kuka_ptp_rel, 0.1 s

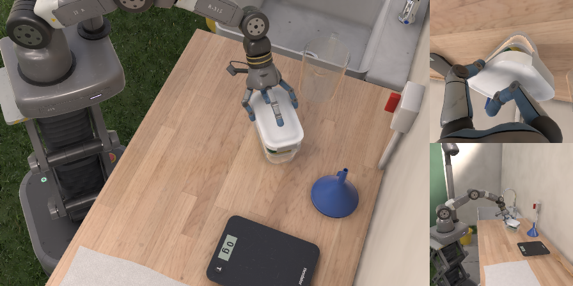R joints -63 56 59 -32 52 -1, 365 466 97, 50 6 -87, 12 98 14, 93, tips 0 -44 125, -17 0 79, 0 62 124, -95 0 109. Torso joints 293. Camera 1084 -30 1224, -50 25 -83, 39 92 3

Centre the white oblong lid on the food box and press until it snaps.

PTP_REL {A1 -0.21, A2 0.01, A3 0.78, A4 -1.24, A5 -0.63, A6 1.22}
GRIP(77.8)
